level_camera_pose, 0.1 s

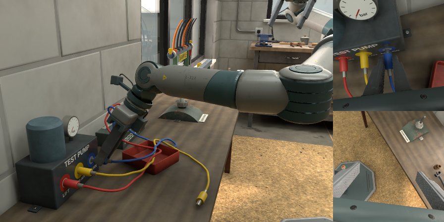R 492 57 1348, -42 86 -28, -57 -1 82, 128. L -167 379 749, -53 85 -1, 29 19 94, 17. Camera 438, 0 31 95, 100 -1 0
R623514587458586472443499582128 L458595437447585499529519594017

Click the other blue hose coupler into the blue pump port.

L454595438445584500528519594000
